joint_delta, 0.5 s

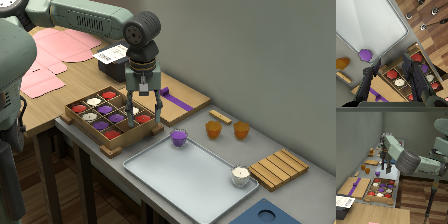R joints -38 109 75 125 66 91 58, 547 -180 108, 0 0 -100, -54 84 0, 54. Torso joints 588. Base. Camera -365 -751 877, 72 39 -58, 48 -88 0

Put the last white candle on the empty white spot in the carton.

R727501557364531501374500 B500500500
